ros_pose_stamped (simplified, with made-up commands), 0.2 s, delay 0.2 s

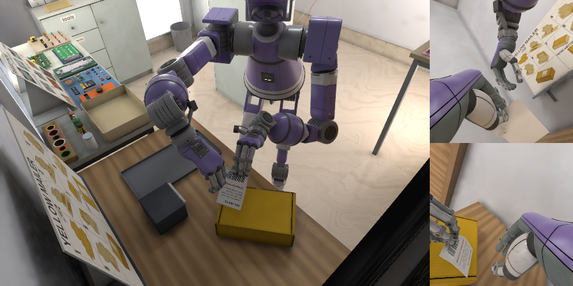R 667 -25 258, 1 2 -100, 37 93 3, 20, tips 15 30 124, 21 64 126, 4 64 126, -13 65 122. L 579 19 199, 88 -3 -47, -47 1 -88, 0, tips 15 -43 123, 21 -53 125, 4 -52 125, -12 -46 120. Base. Camera 1105 178 883, -65 -27 -71, -31 95 -8
right_pose: {position: {x: 0.6670, y: -0.0249, z: 0.2584}, orientation: {x: 0.188, y: 0.982, z: 0.013, w: 0.002}}
right_gripper: {position: 0.0197}
right_thumb: {thumb_x: 0.0149, thumb_y: 0.0295, thumb_z: 0.1243}
right_index: {index_x: 0.0211, index_y: 0.0643, index_z: 0.1255}
right_middle: {middle_x: 0.0040, middle_y: 0.0641, middle_z: 0.1258}
right_ring: {ring_x: -0.0127, ring_y: 0.0646, ring_z: 0.1215}
left_pose: {position: {x: 0.5786, y: 0.0189, z: 0.1992}, orientation: {x: -0.596, y: 0.616, z: -0.371, w: 0.357}}
left_gripper: {position: 0.0000}
left_thumb: {thumb_x: 0.0153, thumb_y: -0.0433, thumb_z: 0.1229}
left_index: {index_x: 0.0214, index_y: -0.0528, index_z: 0.1252}
left_middle: {middle_x: 0.0044, middle_y: -0.0524, middle_z: 0.1254}
left_ring: {ring_x: -0.0116, ring_y: -0.0462, ring_z: 0.1197}
base: {forward: 0.0000, left: 0.0000, turn_left: 0.000}

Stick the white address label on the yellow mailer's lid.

right_pose: {position: {x: 0.6671, y: -0.0247, z: 0.2588}, orientation: {x: 0.188, y: 0.982, z: 0.013, w: 0.002}}
right_gripper: {position: 0.0198}
right_thumb: {thumb_x: 0.0146, thumb_y: 0.0291, thumb_z: 0.1246}
right_index: {index_x: 0.0211, index_y: 0.0644, index_z: 0.1258}
right_middle: {middle_x: 0.0040, middle_y: 0.0640, middle_z: 0.1258}
right_ring: {ring_x: -0.0127, ring_y: 0.0651, ring_z: 0.1216}
left_pose: {position: {x: 0.5888, y: 0.0574, z: 0.1980}, orientation: {x: -0.639, y: 0.571, z: -0.344, w: 0.384}}
left_thumb: {thumb_x: 0.0169, thumb_y: -0.0664, thumb_z: 0.1119}
left_index: {index_x: 0.0194, index_y: -0.0364, index_z: 0.1172}
left_middle: {middle_x: 0.0048, middle_y: -0.0427, middle_z: 0.1203}
left_ring: {ring_x: -0.0121, ring_y: -0.0459, ring_z: 0.1198}
base: {forward: 0.0001, left: 0.0001, turn_left: 0.000}
